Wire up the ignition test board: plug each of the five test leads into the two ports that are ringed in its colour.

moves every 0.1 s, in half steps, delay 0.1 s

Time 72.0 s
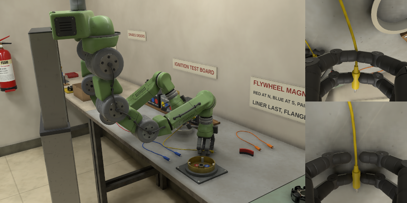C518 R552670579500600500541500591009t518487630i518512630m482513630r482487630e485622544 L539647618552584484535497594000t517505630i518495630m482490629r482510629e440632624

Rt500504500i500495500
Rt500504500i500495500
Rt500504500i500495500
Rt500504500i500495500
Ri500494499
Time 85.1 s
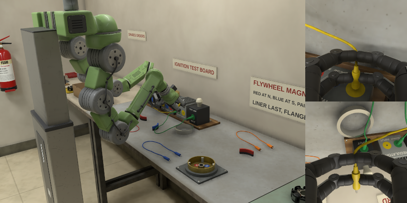C518 R527632630546575547444483581000t517495629i518503629m482510628r482489628e454628554 L500658715520593468452538579000t518505630i518496630m482490629r482510629e438614678

L514498507
L514498509
L519498510
L504502501500500500500
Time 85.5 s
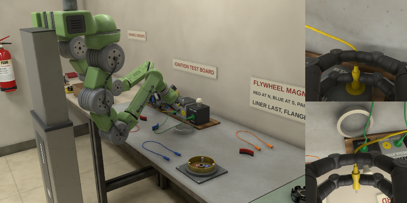C518 R526632629546575547444483581000t517495629i518503629m482510628r482489628e454628554 L501658715520593468452538579000t518505630i518496630m482490629r482510629e439613679

L502500502
hold
L504498501500502502500
hold
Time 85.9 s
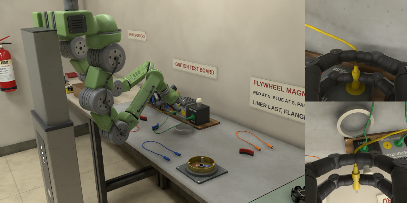C518 R527632630546575547444483581000t517495629i518503629m482510628r482489628e454628554 L501658715520592468452538579000t518505630i518496630m482490629r482510629e438613679

hold
hold
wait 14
L500500500500500500500
hold
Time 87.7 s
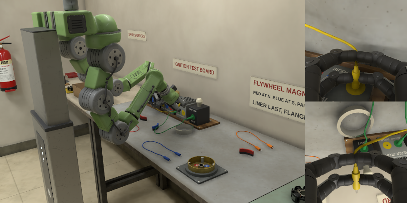C518 R527632630546575547444483581000t517495629i518503629m482510628r482489628e454628554 L501658715520593468452538579000t518505630i518496630m482490629r482510629e438613679

hold
hold
L500498498500500500500
hold
hold
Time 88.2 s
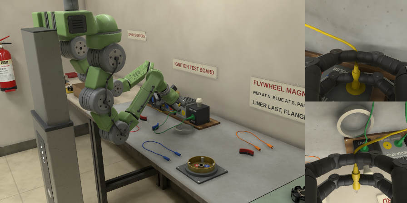C518 R527632630546575547444483581000t517495629i518503629m482510628r482489628e454628554 L501658715520593468452538579000t518505630i518496630m482490629r482510629e438614678

hold
L500498498
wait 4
Lt501478478i500534465m500533470r500467470
Lt501490489i500520482m500521485r500479485
Lt501507498i500496497m500500498r500499498
Lt500514500i500484500m500490501r500509501
Lt500513501i500483501m500489502r500510502
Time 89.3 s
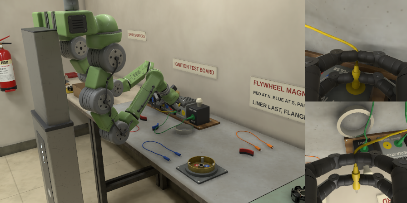C518 R527632630546575547444483581000t517495629i518503629m482510628r482489628e454628554 L501658715520593468452538579000t518509630i518495630m482490629r482511629e438614678

Li500483502m500489502r500510502
Lt500503501i500494501m500496501r500504501
Lt500499500i500500501
L498496498t500499500i500503500m500502500r500499500
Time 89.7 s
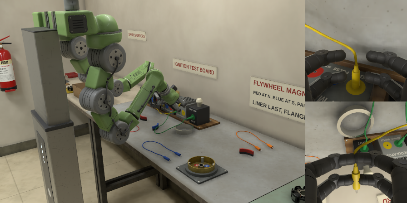C518 R527632630546575547444483581000t517495629i518503629m482510628r482489628e454628554 L501658715520593468452538579028t518521631i518477631m482478631r482521631e438614678

L498492502
L497484507500502502500m500501500
L493470508
R498502500500500502500 L487460507502500500500
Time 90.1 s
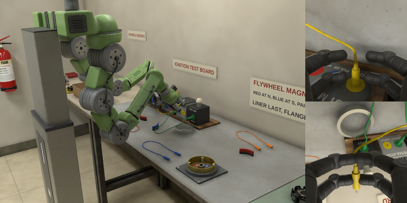C518 R527632630546575547444483581000t517495629i518503629m482510628r482489628e454628554 L501657716520593468452538579025t518520631i518480631m482480631r482520631e438613679

R495504507499498504500 L481454506506500499500
R490514522497498513500 L476456501513500495500
R486532548491496526500 L470462492526502488500
R482550571487492537500 L464464483541512483500
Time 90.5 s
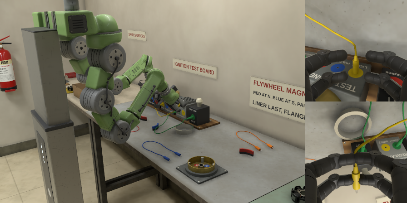C518 R526634632542578547444482581000t517495629i518503629m482510628r482489628e456628556 L497648718521594473452534581025t518520631i518480631m482480631r482520631e436612679

R479560584487490546500 L459464478557530480500
R478564590486490550500 L456464475570548481500e434548412
R479564592486490550500 L453464473579562485500e427544405
R484560589488490548500 L453466473582568493500e425540406
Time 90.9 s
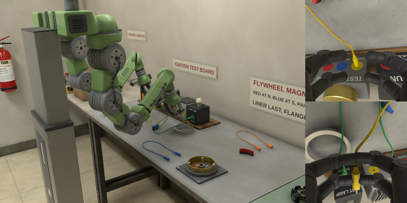C518 R522645647517590541446474580000t517495629i518503629m482510628r482489628e469624572 L490642715532595500468510594025t518520631i518480631m482480631r482520631e424622663

R495552581490490541500e541482549 L458468474582568501500e424538410
R505534562494494530500e552462561 L465472481575564509500
R512516536 L476480485565560517500
R514504517499498506500 L486490491549550520500
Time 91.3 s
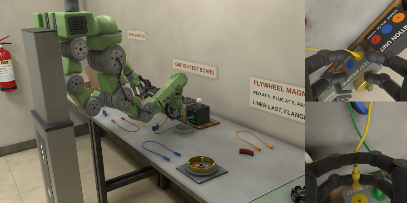C518 R519658666483593532451464579000t517495629i518503629m482510628r482489628e482617588 L481633711545581538520449584025t518520631i518480631m482480631r482520631e408629644

L493496495528534517500
R502500500502500500500 L498498498515520511500
R500500498
hold
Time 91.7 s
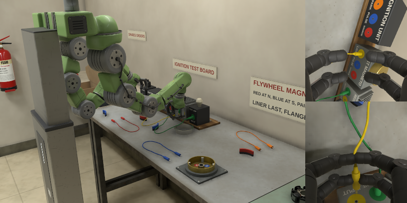C518 R521659669480593532452463579000t517495629i518503629m482510628r482489628e485614591 L479632710548576545548435559025t518520631i518480631m482480631r482520631e404630639

hold
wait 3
R502498498
hold
hold
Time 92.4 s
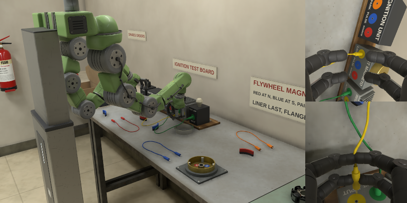C518 R521659669480593532452462579000t517495629i518503629m482510628r482489628e485614591 L479632711548576545548435559025t518520631i518480631m482480631r482520631e404630639

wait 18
R502498500500502500500
R507496503
R509496504
R509496504500502500500
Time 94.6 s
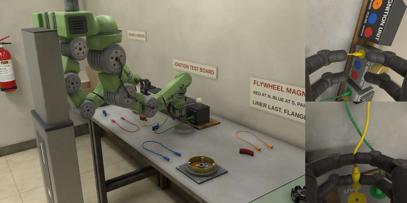C518 R522659669480593532452462579000t517495629i518503629m482510628r482489628e485614591 L479632711548576545548435559025t518520631i518480631m482480631r482520631e404630639

R509496504
R509498502
R507498503
R507498505
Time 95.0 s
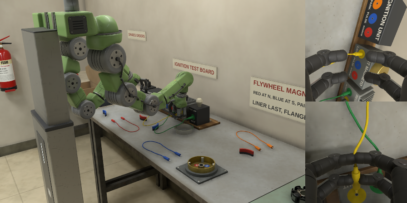C518 R524658670480593532453462580000t517495629i518503629m482510628r482489628e487613592 L479632711548576545548435559025t518520631i518480631m482480631r482520631e404630639

R509498504
R509500502
R509498504
R511498506
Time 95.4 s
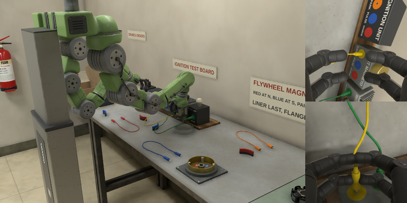C518 R526658671480593532453462580000t517495629i518503629m482510628r482489628e488612594 L479632710548576545548435559025t518520631i518480631m482480631r482520631e404630639

R514498507
R513498505
R516498507
R518498508
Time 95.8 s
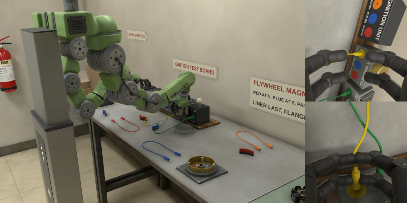C518 R527658672480593532453462580000t517495629i518503629m482510628r482489628e489611595 L479632710548576545548435559025t518520631i518480631m482480631r482520631e404630639

R521498510 L502500500
R523498512
R521498510
R502500500500500500500
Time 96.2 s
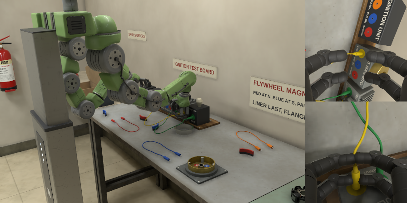C518 R528658673480593532453462580000t517495629i518503629m482510628r482489628e490609596 L478632710548575545548435559025t518520631i518480631m482480631r482520631e404630639

hold
hold
hold
hold
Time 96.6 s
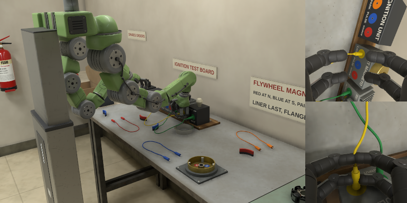C518 R528658673480592532454462580000t517494629i518503629m482510628r482489628e490610595 L479632710548576545548435559025t518520631i518480631m482480631r482520631e404630640

R504500501
R500500500500500500500
hold
hold
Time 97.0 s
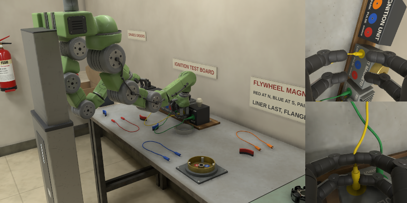C518 R528658673481593533454462580000t517494629i518503629m482510628r482489628e490610595 L479632710548576545548435559025t518520631i518480631m482480631r482520631e404630640

hold
R500498498500500500500
hold
hold
hold
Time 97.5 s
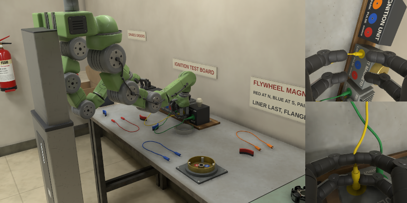C518 R528658673481593533454462580000t517495629i518503629m482510628r482489628e489610595 L479632710548576545548435559025t518520631i518480631m482480631r482520631e404630639

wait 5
Rt501521482i500470471m500469474r500532474 Lt500501500i500499500m500499500r500501500
Rt501509492i500485487m500483488r500518488
Rt501492501i500508500m500502500r500499500
Rt501486502i500517502m500510502r500491502
Rt500484503i500519502m500511502r500490502
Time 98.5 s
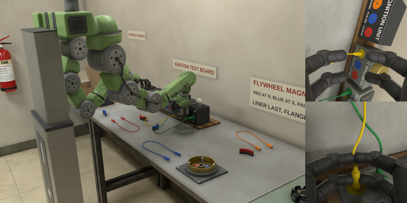C518 R528658673481593533454462580000t518493628i518504628m482511629r482488629e489610595 L479632710548576545548435559026t518521631i518479631m482479631r482521631e404630639

Rt500490501i500515502m500511502r500490502
Rt500498500i500505501m500504501r500496501
Ri500499500r500500501
R499496496m500498500r500502500
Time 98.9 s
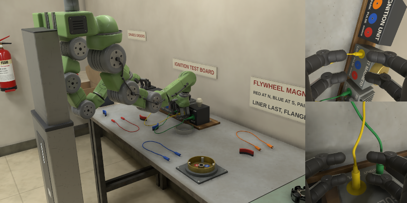C518 R528658673480593533454462580027t518479631i518522631m482522631r482478631e489610595 L479632711548576545548435559026t518521631i518479631m482479631r482521631e404630639

R503492495
R505482493500498498500
R503468487
R502460479500500498500 L500498492
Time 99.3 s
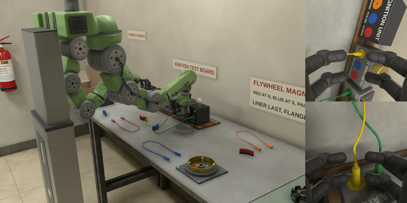C518 R529656672481593532453463580024t518480631i518520630m482520630r482480631e490610595 L479632710548576545548435559026t518521631i518479631m482479631r482521631e404630639

R502454471501502496500 L503496483498502498500
R500454453502504489500 L508494472495502495500
R497454429504510479500 L515490456494502493500
R492456406506526472500 L519490443492504493500
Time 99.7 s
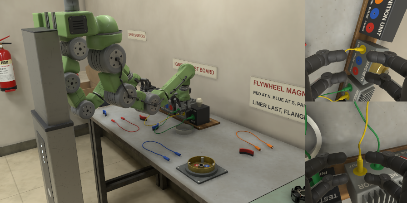C518 R529647666485593533453464580024t518480631i518520630m482520630r482480631e488611591 L480632708549576543548435560026t518521631i518479631m482479631r482521631e403630639

R490452388510546471500 L521488436490506492500
R491450379515564474500 L523488436490506492500
R493452379523576481500 L523488436490504492500
R494454383532580485500 L523490436490504490500
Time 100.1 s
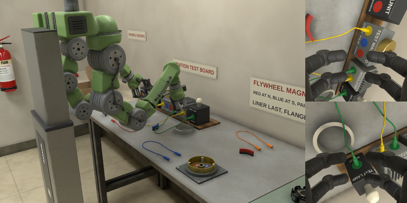C518 R528637644516590540472465589024t518480631i518520630m482520630r482480631e472621572 L485629695554575537546436562026t518521631i518479631m482479631r482521631e401630637

R494456387539578490500 L523490436490506490500
R493464408540572498500 L522490440490506492500
R495476436539566508500 L519490445490504492500
R499486465533552513500 L514492458492504493500
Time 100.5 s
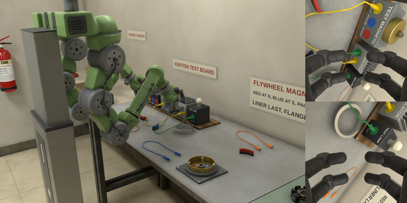C518 R528627619548575545523440576024t518480631i518520630m482520630r482480631e454628554 L490627680561574529544438565026t518521631i518479631m482479631r482521631e399630636

R499494486523534513500 L511494473495504497500
R500498498512518510500 L505496487498502498500
R500500500505508505500
L500500498
